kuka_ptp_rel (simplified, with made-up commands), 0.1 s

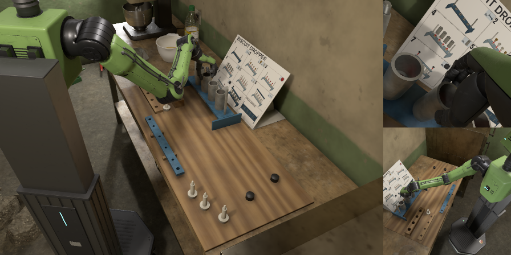R joints 21 33 85 -85 48, 538 -470 153, -5 -5 -100, 56 -83 1, 39, tips 14 21 124, 23 75 125, 6 75 124, -10 40 63. Torso joints 887. Base. Camera -754 -552 969, 74 9 -66, 12 -99 0

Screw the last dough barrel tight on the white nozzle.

PTP_REL {A1 0.33, A2 -0.04, A3 -0.44, A4 -2.44, A5 11.44}
GRIP(24.2)
SET_thumb({thumb_x -0.8, thumb_y -3.4, thumb_z 2.2})
SET_index({index_x 1.1, index_y 2.9, index_z 0.8})
SET_middle({middle_x 0.0, middle_y 2.8, middle_z 0.5})
